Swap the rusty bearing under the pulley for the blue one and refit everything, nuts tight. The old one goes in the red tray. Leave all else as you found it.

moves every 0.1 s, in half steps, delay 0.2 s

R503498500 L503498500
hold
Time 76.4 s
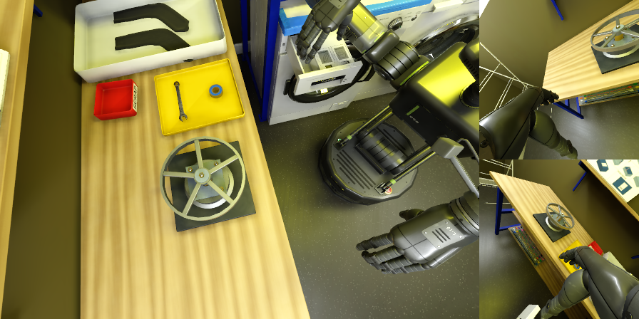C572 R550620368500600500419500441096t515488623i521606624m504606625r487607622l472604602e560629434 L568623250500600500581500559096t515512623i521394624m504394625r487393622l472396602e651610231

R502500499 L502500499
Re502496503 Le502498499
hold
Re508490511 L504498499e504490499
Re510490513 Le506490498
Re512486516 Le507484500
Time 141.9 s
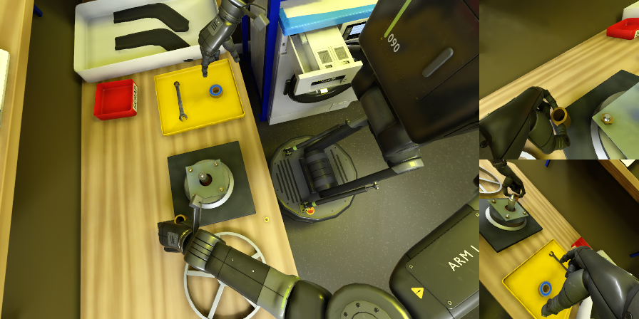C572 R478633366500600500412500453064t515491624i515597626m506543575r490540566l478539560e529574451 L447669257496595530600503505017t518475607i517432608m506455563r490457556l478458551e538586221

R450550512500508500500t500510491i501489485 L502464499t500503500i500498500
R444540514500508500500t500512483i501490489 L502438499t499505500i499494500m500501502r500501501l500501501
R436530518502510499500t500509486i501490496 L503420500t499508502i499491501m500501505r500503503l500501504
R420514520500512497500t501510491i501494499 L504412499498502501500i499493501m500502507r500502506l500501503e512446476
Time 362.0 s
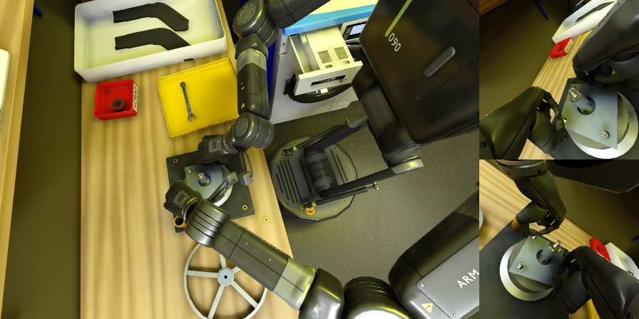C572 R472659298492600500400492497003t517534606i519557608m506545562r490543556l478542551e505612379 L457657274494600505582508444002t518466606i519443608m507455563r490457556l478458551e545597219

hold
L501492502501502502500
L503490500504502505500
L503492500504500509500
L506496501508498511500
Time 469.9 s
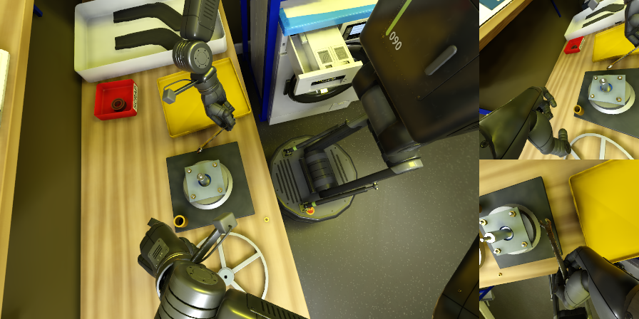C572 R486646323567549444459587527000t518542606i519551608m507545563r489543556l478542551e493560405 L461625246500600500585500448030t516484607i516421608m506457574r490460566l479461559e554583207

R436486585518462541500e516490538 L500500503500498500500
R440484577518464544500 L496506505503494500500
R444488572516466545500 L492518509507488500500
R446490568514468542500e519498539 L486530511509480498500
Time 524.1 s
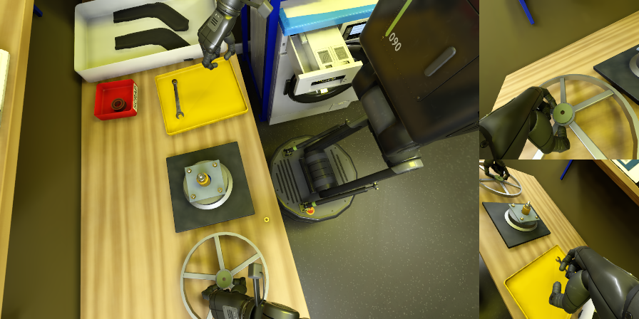C572 R479631367500600500422500438013t517527606i518567608m506544574r490540566l479539560e529561452 L482667217491596525597503524022t516478607i517428608m506455563r490459557l478458551e582595199

L501390502t504467483i507530480
L503410500
L501434502
L501460502
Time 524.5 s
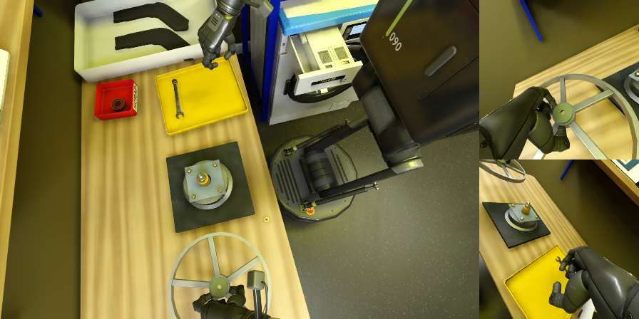C572 R479631367500600500422500438013t517527606i518567608m506544574r490540566l479539560e529560452 L482645217491596525597503524021t516478608i517428608m506455563r490457556l478458551e586586195

L500476500
L502488499
hold
hold
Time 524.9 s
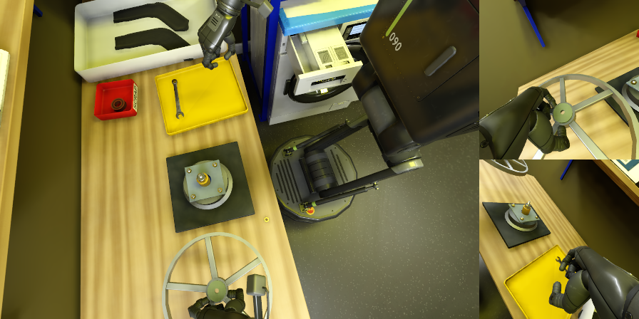C572 R479631367500600500422500438013t517527606i518567608m506544574r490540566l479539560e529560452 L482638217491596525597503524021t516477608i516427608m506455563r490457556l478458551e587583194

L497494517
L493494535e487502502
L486494562503500500500e475508506
L482494580e461514511
L478496601e455524516
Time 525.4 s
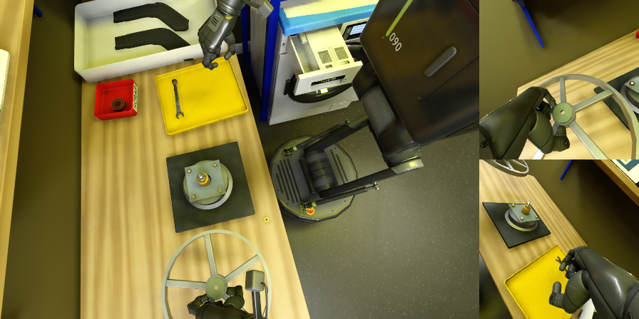C572 R479631367500600500422500438013t517527606i518567608m506544574r490540566l479539560e529561452 L481638219491596525597503524021t516477608i516427608m506455563r490457556l478458551e585583195

L476496612502500499500e444528522
L476494615504500499500e439530528
L474492613e435530533
L474492613503500500500e431530538
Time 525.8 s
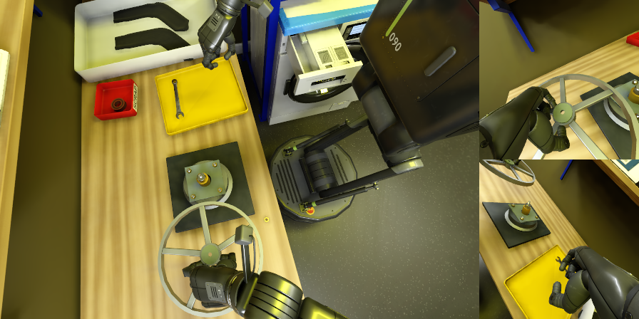C572 R479631367500600500422500438013t517527606i518567608m506544574r490540566l479539560e529561452 L477638235491596526597503524021t516477608i516427608m506455563r490457556l478458551e577588198

L477494614503502500500e431530544
L478494611e431528548
L479496605503500500500e434524552
L481496589503500500500
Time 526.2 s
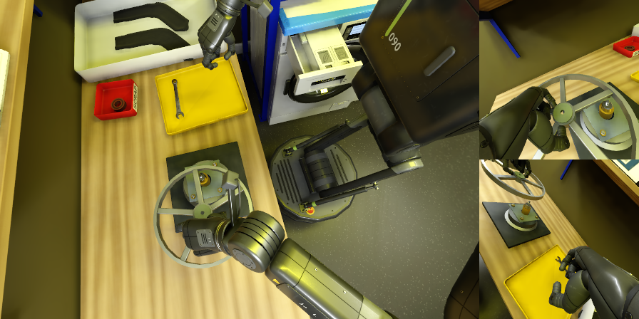C572 R479631367500600500422500438013t517527606i518567608m506544574r490540566l479539560e529561452 L471638260492596528597501524021t516477608i516427608m506455563r490457556l478458551e563594205

L487498570
L491508549
L495522531
L500530513
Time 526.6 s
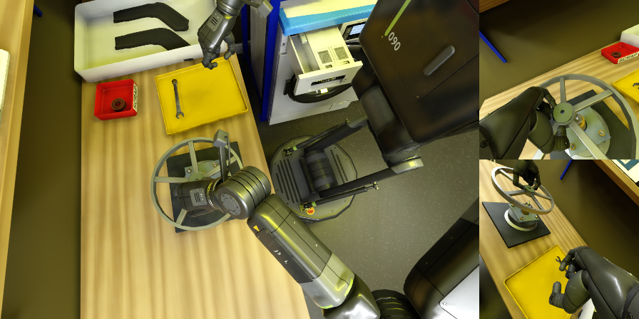C572 R479631367500600500422500438013t517527606i518567608m506544574r490540566l479539560e529561452 L467638279492595530597501524021t516477608i516427608m506455563r490457556l478458551e552598215

L502528503
L503518498
L502506499
hold
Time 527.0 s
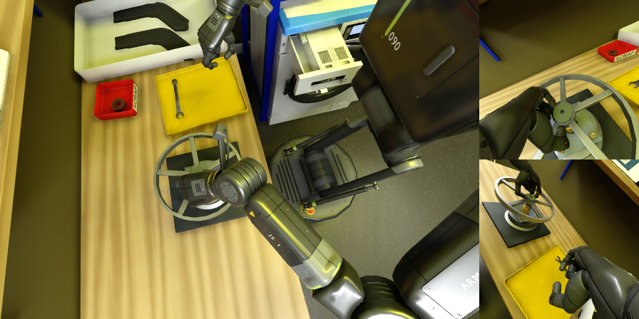C572 R479631367500600500422500438013t517527606i518567608m506544574r490540566l479539560e529561452 L466644283492595530597501524021t516477608i516427608m506455563r490457556l478458551e550602218

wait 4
L503494498
hold
hold
hold
L503502498
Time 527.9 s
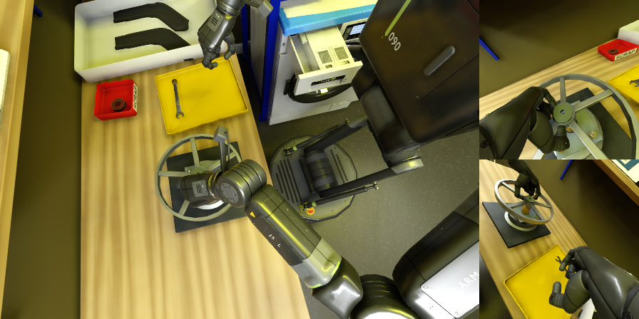C572 R479631367500600500422500438013t517527606i518567608m506544574r490540566l479539560e529561452 L466646283492595530597501524021t516477608i516427608m506455563r490457556l478458551e551603218

L503508498503500500500
L503512498
L503510498
hold
hold
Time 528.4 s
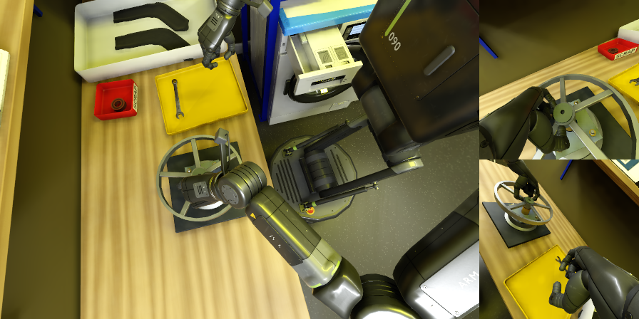C572 R479631367500600500422500438013t517527606i518567608m506544574r490540566l479539560e529561452 L466648283492595531597501524021t516477608i516427608m506455563r490457556l478458551e551604218

hold
L502500499
L502506499t505468482i507531481
L502510499
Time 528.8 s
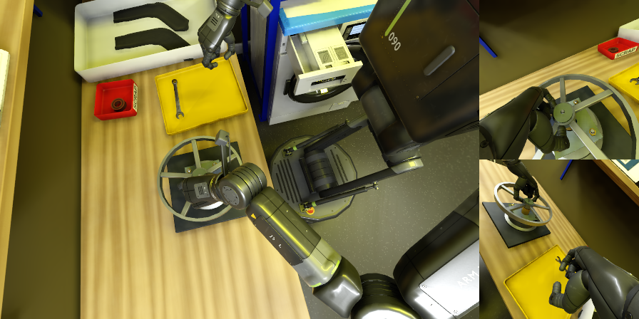C572 R479631367500600500422500438013t517527606i518567608m506544574r490540566l479539560e529561452 L466649283492595531597501524021t516477608i516427608m506455563r490457556l478458551e552604219

L502506499
L502502499
hold
hold
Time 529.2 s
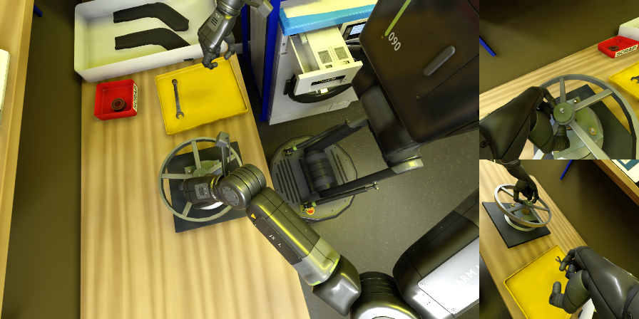C572 R479631367500600500422500438013t517527606i518567608m506544574r490540566l479539560e529561452 L466651283492595531597501524021t517477607i516427608m506455563r490457556l478458551e552605219

hold
L502498499t501482493i503518493
Lt500500499i500501500
Lt500501500i500499500
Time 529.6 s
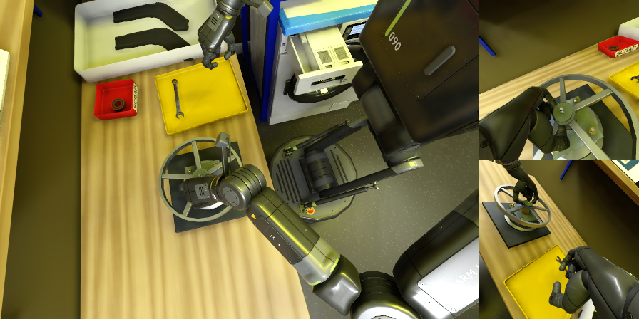C572 R479631367500600500422500438013t517527606i518567608m506544574r490540566l479539560e529561452 L466652283492595531597501523021t517477608i516427608m506455563r490457556l478458551e552606219

Lt500502500i500498500
Lt500502500i500497500
Lt500503500i500497500
Lt499508503i499493504m500501504r500501504l500501503
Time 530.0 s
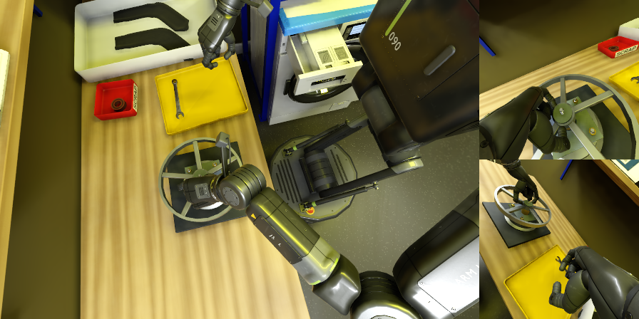C572 R479631367500600500422500438013t517527606i518567608m506544574r490540566l479539560e529561452 L466652283491595531597501524023t516479608i516426608m506455563r490457556l478458551e552606219

Lm500501506
Li499497502m500500506r500502507l501502506
Lm500500506l500501503
Lm500500505r500499503l500500503
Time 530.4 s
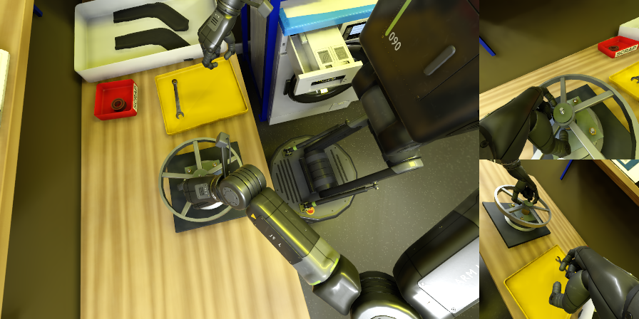C572 R479631367500600500422500438013t517527606i518567608m506544574r490540566l479539560e529561452 L466652283492595531597501524033t516486610i515419612m506456566r490458559l478459553e552606219

Lm500501504r500500502l500500502
L504490499r500500502
L503478500m500500501e494484495
L502460499r500501501l501500501
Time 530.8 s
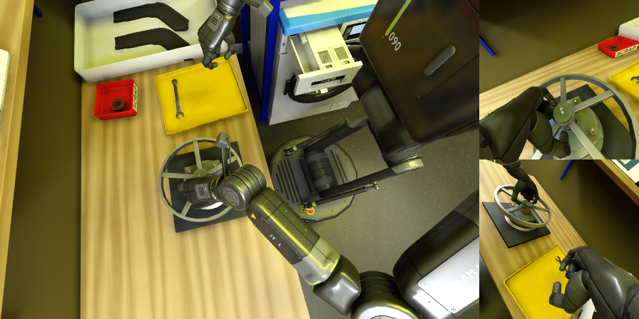C572 R479631367500600500422500438013t517527606i518567608m506544574r490540566l479539560e529561452 L466652283492595531597501524035t515487611i515419612m506456573r490459564l478460558e552606219

L502444499
L502440499l500501501
L502450499
L502466499
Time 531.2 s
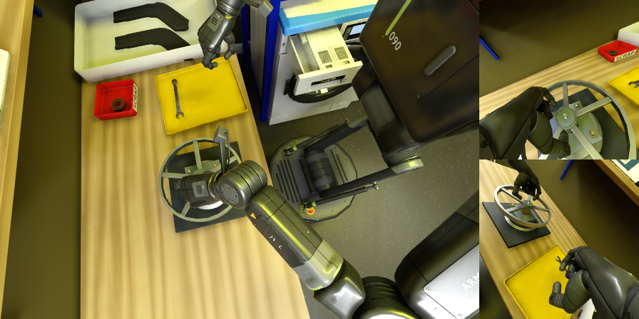C572 R479631367500600500422500438013t517527606i518567608m506544574r490540566l479539560e529560452 L466643283492595531597501524035t515487611i515419612m506456574r490460566l479460559e551602218

hold
hold
hold
hold
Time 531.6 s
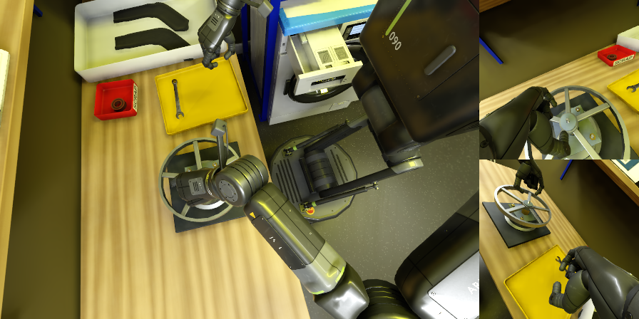C572 R479631367500600500422500438013t517527606i518567608m506544574r490540566l479539560e529560452 L466638283492595531597501524035t515487611i515419612m506456574r490460566l478461560e550599217

hold
L516498491497500500500t501495496i501505496
L531498482493502500500t502489496i502511496
L552498469488502501500t501490497i502511497
L569498462486504501500t501490499i501509499
L584498453483504500500t501492500
L595498447480504500500t500496500e563476451
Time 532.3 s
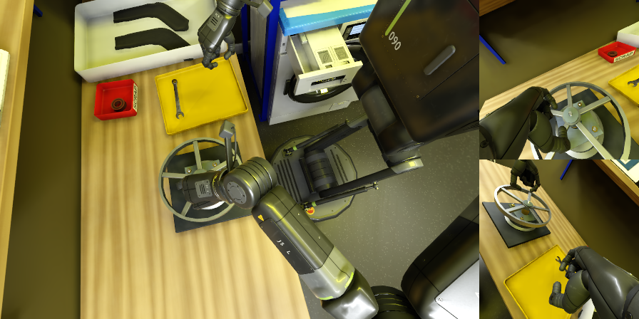C572 R479631367500600500422500438013t517527606i518567608m506544574r490540566l479539560e529560452 L471638280492596527597502523021t517478607i517429608m506456574r490460566l478461560e553599214

L598496445480504500500t500498498i502509497m500500499r500500499l501500499
L597496446480506500500t499504499i500502500m499500500r500500501l501500500
L589500449482506499500t500499500i500500501m500500501
L577502456484504499500t501491497i501508497m500500499r500500499l500500499
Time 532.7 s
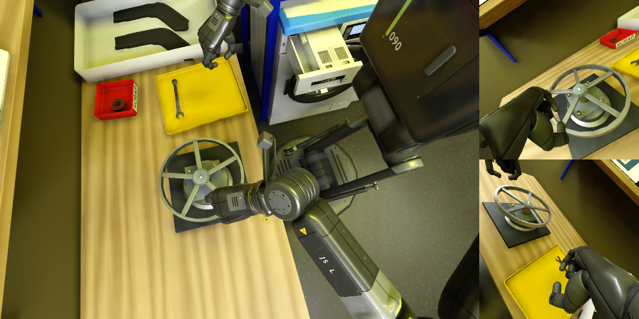C572 R479631367500600500422500438013t517527606i518567608m506544574r490540566l479539560e529560452 L486638271492598516598505520011t517471607i517434608m506456574r490460566l478461559e566595204

L564514462486504498500t501499500i500499500m500500501r500499500l500499500
L553528471487504500500t500501501
L537546480492502499500i499495502m500500501r500500501l500500501
L522560489
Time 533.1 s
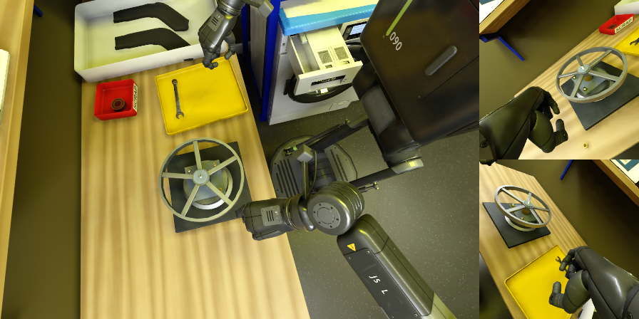C572 R479631367500600500422500438013t517527606i518567608m506544574r490540566l479539560e529560452 L503638261492600504598507516003t518467605i519441606m506457573r490460566l479461559e580590198

L509578496497500500500e509524506
L503590498e501530512
L500592500500500500500
L502588499
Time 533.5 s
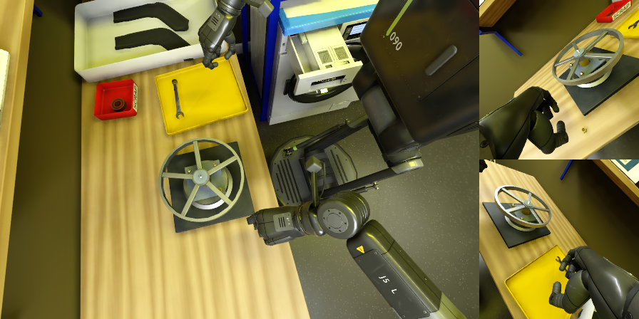C572 R480631367500600500422500438013t517527606i518567608m506544574r490540566l479539560e529560452 L510651257492600499599508515009t517470607i518436608m506457575r490460567l479461560e585593198

L500566500
L502544499
L500522500
L500510500
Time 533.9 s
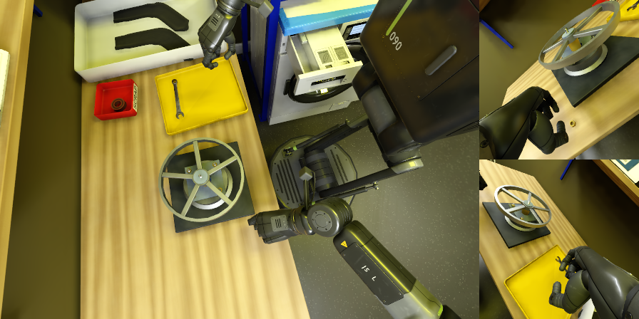C572 R479631367500600500422500438013t517527606i518567608m506544574r490540566l479539560e529560452 L510668257493600499599507515009t517470607i518436608m506457575r490460567l479461560e585599200

hold
hold
hold
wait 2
L499500498
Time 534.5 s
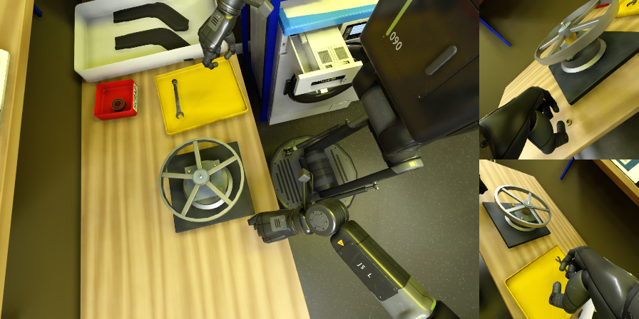C572 R479631367500600500422500438013t517527606i518567608m506544574r490540566l479539560e529560452 L510671257492600499599508515009t517470607i518436608m506457575r490460567l479461560e585601201

hold
L498500501
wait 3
L503508500500504500500
L504518502500506500500
L505526504500506500500
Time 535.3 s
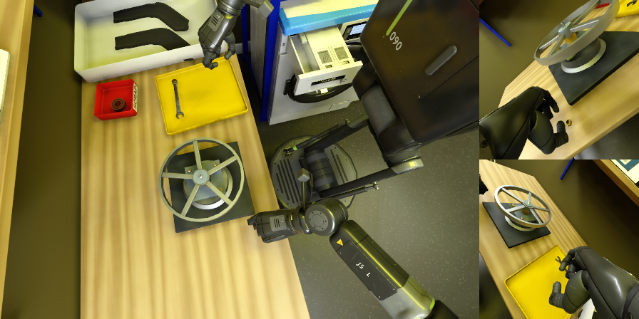C572 R479631367500600500422500438013t517527606i518567608m506544574r490540566l479539560e529560452 L510671257492600499599508514009t517470607i518436608m506457575r490460567l479461560e585601201

L505528506500506500500
L502526503
L503522500
hold
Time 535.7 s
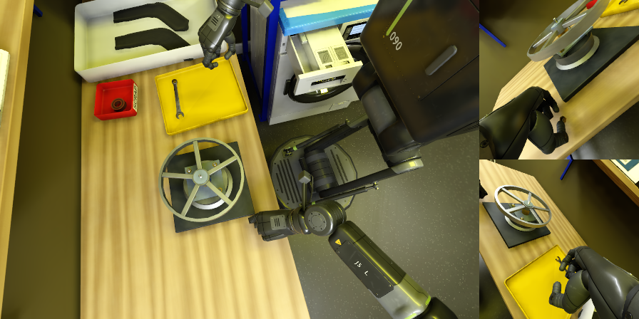C572 R479631367500600500422500438013t517527606i518567608m506544574r490540566l479539560e529560452 L511676258492600499599508510009t517470607i518436608m506457575r490460567l479461560e585603202

L502504499
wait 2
Lt500495500i500505500
hold
Li500505500
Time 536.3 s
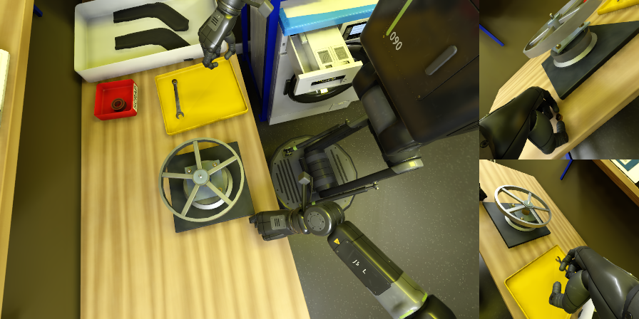C572 R479631367500600500422500438013t517527606i518567608m506544574r490540566l479539560e529560452 L511679258492600499599508510009t517470607i518436608m506457575r490460567l479461560e585604203

Lt500498500i501505500
Lt500503499i500501499
Lt501500498i501502498m500500498r500500498l500500499
Lt501497498i501503498m500500497r500500497l501500497
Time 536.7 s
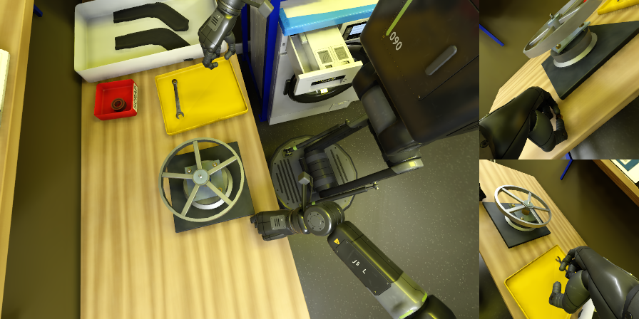C572 R479631367500600500422500438013t517527606i518567608m506544574r490540566l479539560e529560452 L511679258492600499599508510002t517466607i518441608m506457574r490460567l479461560e585604203

Lt500497499m500500497r500500497
Lt500496499i500504499m500500497r500500497l501500497
Lm500500497r500500497
Li500505498m500500497r500500497l500500498
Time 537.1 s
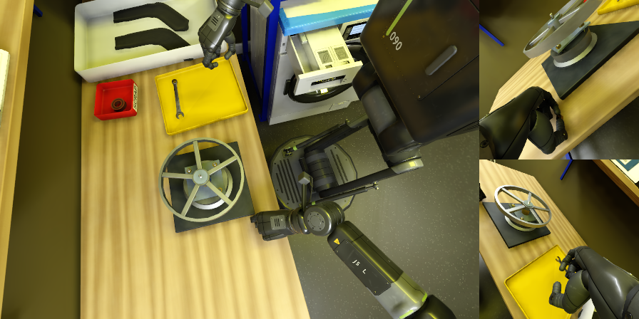C572 R479631367500600500422500438013t517527606i518567608m506544574r490540566l479539560e529560452 L511679258492600499599508510002t518466606i519442607m506457572r490460564l479461557e585604203

Lm500500497r500500497l500500498
Lt500496498m500500497r500500497l500499498
hold
Lm500500497r500499498l500499498
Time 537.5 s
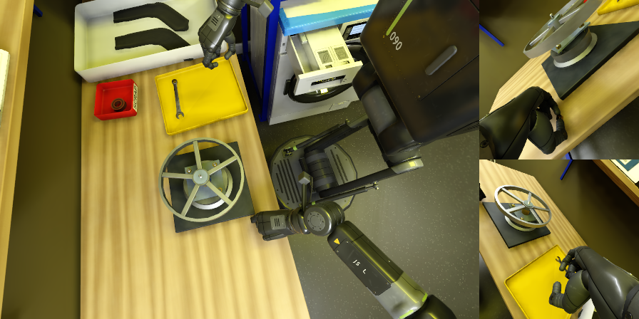C572 R479631367500600500422500438013t517527606i518567608m506544574r490540566l479539560e529560452 L511679258492600499599508510002t518466606i518442607m506457568r491460561l479461555e585604203

hold
hold
Lm500499499r499499499l500499499
L500502500
hold
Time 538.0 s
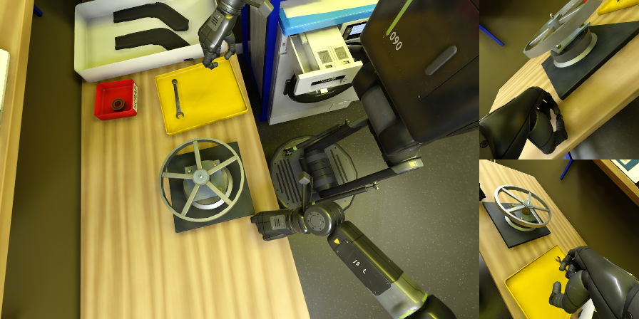C572 R479631367500600500422500438013t517527606i518567608m506544574r490540566l479539560e529560452 L511679258492600499599508510002t518466606i518442607m506456563r490459557l478459551e585604203

Lm500499499r500499499
L499498498
L499486498500502500500
L499468498e497480490
L500440500500504500500e499466481
L501418502e501458477
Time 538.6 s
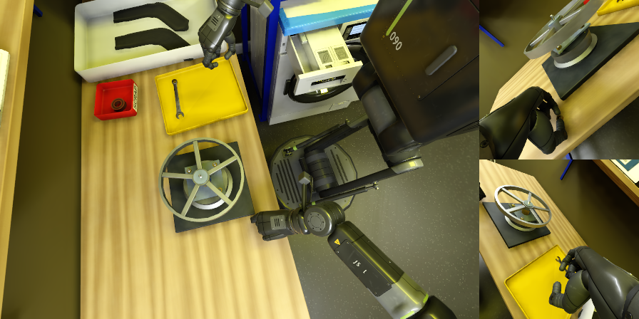C572 R479631367500600500422500438013t517527606i518567608m506544574r490540566l479539560e529560452 L511678258492600499599508510003t518466606i518443607m506455562r490458556l478459551e585604203

L500398500500504500500
L500392500500504500500
L500400500500506500500
L497412500
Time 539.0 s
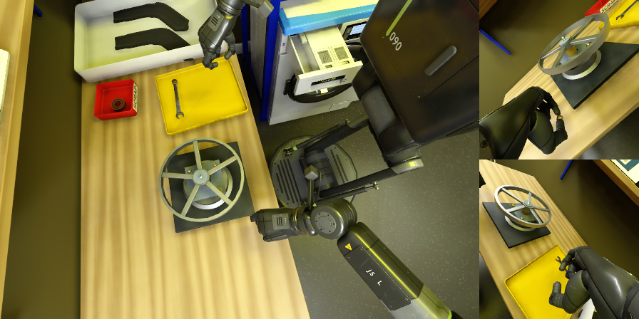C572 R479631367500600500422500438013t517527606i518567608m506544574r490540566l479539560e529561452 L511663258492600499599508507003t518466606i518443607m506455562r490458556l478459551e585596199

L488430507502506499500
L474444515502506499500
L456464525500506500500
L444484532500506500500e435512520
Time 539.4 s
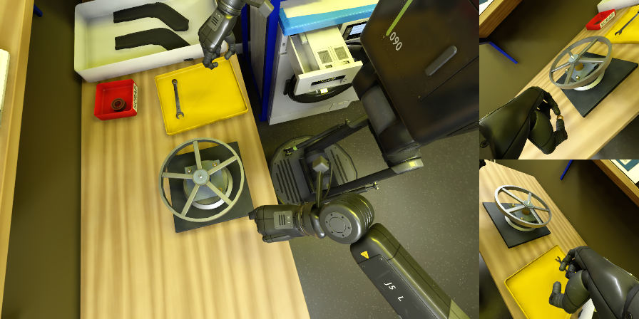C572 R480631367500600500422500438013t517527606i518567608m506544574r490540566l479539560e529561452 L510645259492600499600508504003t518466606i518443607m506455562r490458556l478459551e585589196

L427496542500506500500e420518530
L414498549500508500500
L407498556500508500500
L403498557501508502500
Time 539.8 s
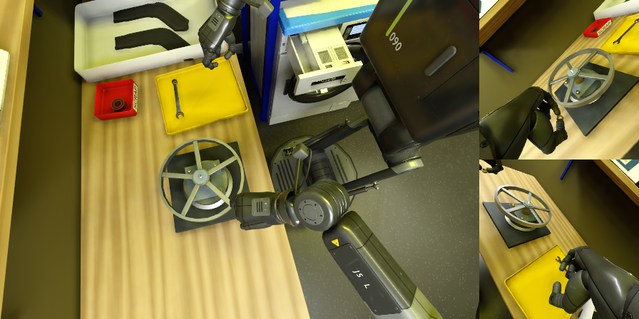C572 R479631367500600500422500438013t517527606i518567608m506544574r490540566l479539560e529561452 L497641266492600500600508499003t518466606i518443607m506455562r490458556l478459551e573591200

L407498556500508503500
L417498549498508501500
L436498538500506500500
L451498528501504502500e461496531
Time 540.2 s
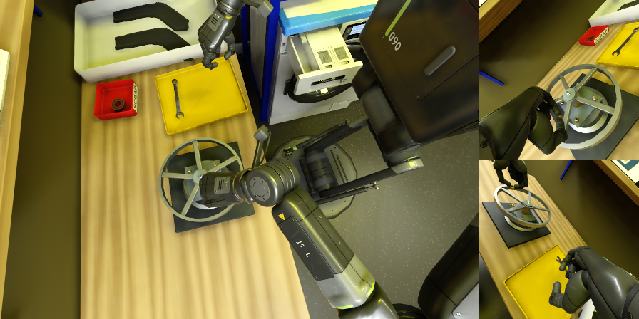C572 R479631367500600500422500438013t517527606i518567608m506544574r490540566l479539560e529561452 L480641276492600501600508494003t518466606i518443607m506455562r490458556l478459551e556595210

L464500519501504502500
L470500517
L477506512501502502500
L483508510
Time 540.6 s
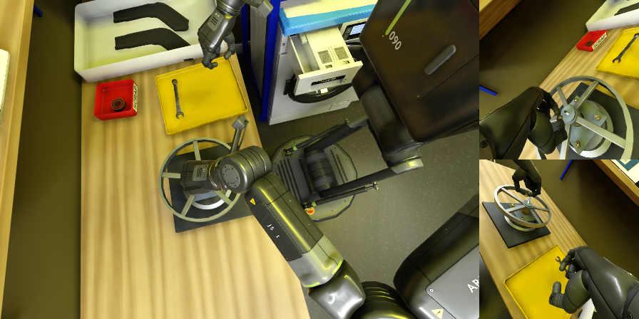C572 R479631367500600500422500438013t517527606i518567608m506544574r490540566l479539560e529560452 L468641283493600501599507490003t518466606i518443607m506455562r490458556l478459551e546594218

L491508504
L498504501
L502500499
hold
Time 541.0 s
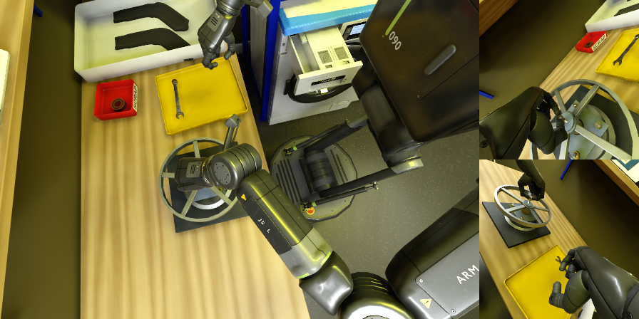C572 R479631367500600500422500438013t517527606i518567608m506544574r490540566l479539560e529560452 L464642285492600501599508489003t518466606i518443607m506455562r490458556l478459551e544596221

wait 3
L503496498
hold
L503496498
hold
hold
L503498498503502498500
L503498498506500495500
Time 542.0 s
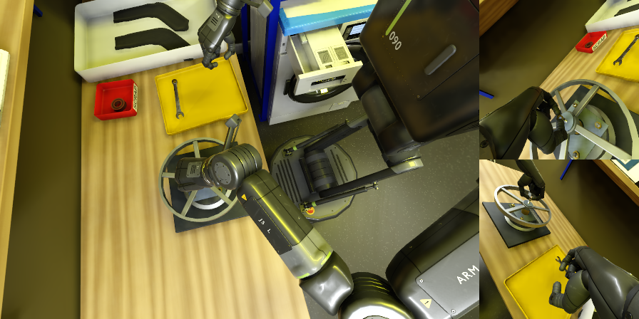C572 R479631367500600500422500438013t517527606i518567608m506544574r490540566l479539560e529560452 L465642285492600501599508489003t518466606i518443607m506455562r490458556l478459551e544596221

L500498497511500492500
L502498499513500490500
L502500496514500489500
L502500496516500491500
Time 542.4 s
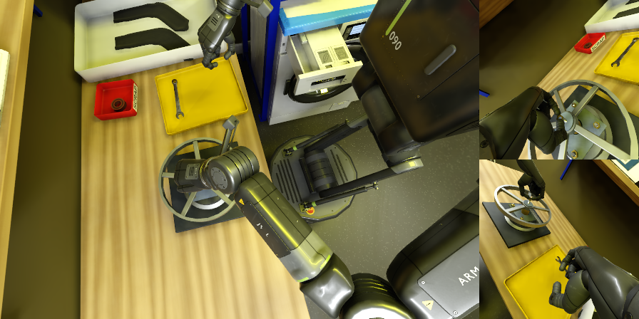C572 R479631367500600500422500438013t517527606i518567608m506544574r490540566l479539560e529560452 L465642286496600506599505489003t518466606i518443607m506455562r490458556l478459551e544595220

L502500499516500491500
L502500499516500491500
L502498499511500492500
L503498498510498493500
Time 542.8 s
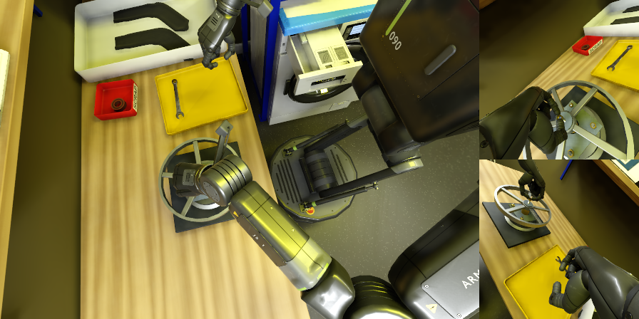C572 R479631367500600500422500438013t517527606i518567608m506544574r490540566l479539560e529560452 L465643286503599517599499489003t518466606i518443607m506455562r490458556l478459551e545595219

hold
L502500499504500499500
L502498499
hold
